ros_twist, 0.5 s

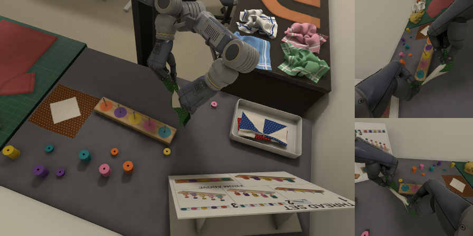R 431 311 159, 10 46 -88, 93 -36 -9, 0, tips 14 34 125, 17 46 124, 7 45 62, -10 43 55, -22 42 50. L 501 397 159, -11 3 -99, -64 76 9, 0, tips 15 -31 123, 18 -45 124, 6 -45 63, -10 -43 56, -22 -42 51. Base. Camera 886 436 740, -49 -9 -87, -32 94 9

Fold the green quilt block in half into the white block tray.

right_twist: {linear: {x: 0.001, y: 0.000, z: -0.001}, angular: {x: 0.00, y: 0.00, z: 0.00}}
right_gripper: {position: 0.000}
right_thumb: {thumb_x: 0.000, thumb_y: 0.002, thumb_z: -0.001}
right_index: {index_x: 0.000, index_y: 0.000, index_z: 0.000}
right_middle: {middle_x: 0.000, middle_y: 0.000, middle_z: 0.000}
right_ring: {ring_x: 0.000, ring_y: 0.000, ring_z: 0.000}
right_little: {little_x: -0.001, little_y: -0.002, little_z: 0.002}
left_twist: {linear: {x: 0.001, y: 0.001, z: -0.001}, angular: {x: 0.00, y: 0.00, z: 0.00}}
left_gripper: {position: 0.000}
left_thumb: {thumb_x: 0.000, thumb_y: 0.000, thumb_z: 0.000}
left_index: {index_x: 0.000, index_y: 0.000, index_z: 0.000}
left_middle: {middle_x: 0.000, middle_y: 0.000, middle_z: 0.000}
left_ring: {ring_x: 0.000, ring_y: 0.000, ring_z: 0.000}
left_little: {little_x: 0.000, little_y: 0.000, little_z: 0.000}
cmd_vel: {linear: {x: 0.100, y: 0.046}, angular: {z: 0.375}}
